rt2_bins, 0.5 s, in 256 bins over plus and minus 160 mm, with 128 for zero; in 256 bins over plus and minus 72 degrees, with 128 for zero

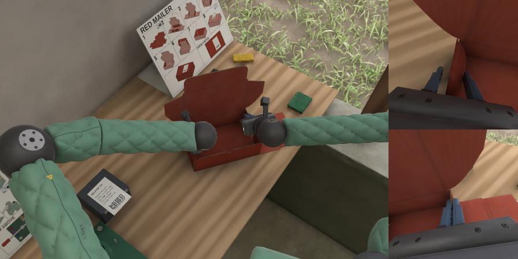R 739 -333 57, 79 -9 -60, -11 -99 0, 2. L 736 -97 34, 50 3 -86, -11 -99 -10, 46. Base. Camera 41 175 1149, 54 -23 -81, -40 -92 0

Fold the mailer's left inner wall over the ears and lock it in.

0 128 128 128 128 128 128 254 128 128 128 128 128 128 208 128 128 128
